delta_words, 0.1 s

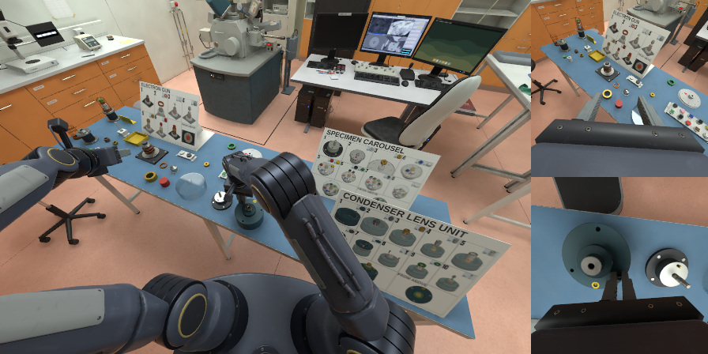R -96 659 414, 1 100 -1, -98 1 22, 8. L -473 396 418, -20 58 79, 97 0 24, 66. Base. Camera 727, 0 77 64, 100 0 0

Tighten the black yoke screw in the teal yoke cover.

R left 1 away 2 tipaway 1 cw 26 close 8 L right 0 B500500500
